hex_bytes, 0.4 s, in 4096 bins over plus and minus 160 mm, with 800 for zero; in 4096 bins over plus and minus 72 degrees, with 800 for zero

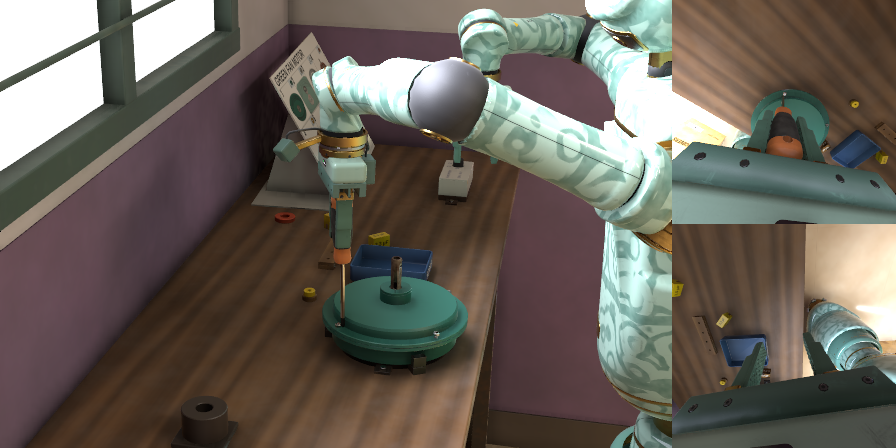R 250 610 1856, 0 100 0, 100 0 -4, 52. L 13 603 1470, -1 100 -3, -19 2 98, 31. Base. Camera 801, 0 37 93, 100 -1 0

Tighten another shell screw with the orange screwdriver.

8008008008008008008647E28118008037FDB4FCB5800800800
